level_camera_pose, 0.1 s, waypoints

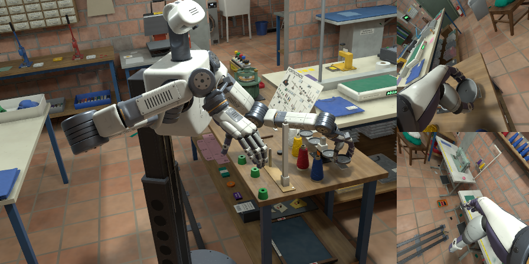R 71 500 860, 0 100 0, 82 0 -57, 96, tips 15 -12 123, 21 106 124, 4 106 125, -13 107 122, -28 104 102. L 555 883 1430, 0 100 2, -88 1 -47, 64, tips 15 -7 125, 24 -86 126, 6 -86 125, -10 -42 56, -22 -42 51. Base. Camera 976, -4 44 90, 100 10 0
R518625465500600500582500443096t500500500i500500500m500500500r500500500l500500500 L639721608500600502412501453064t500500500i500500500m500500500r500500500l500500500 B500500500

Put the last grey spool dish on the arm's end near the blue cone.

L639726608500600499412500453050t501483499i499510500m500510499r501500501l501501501
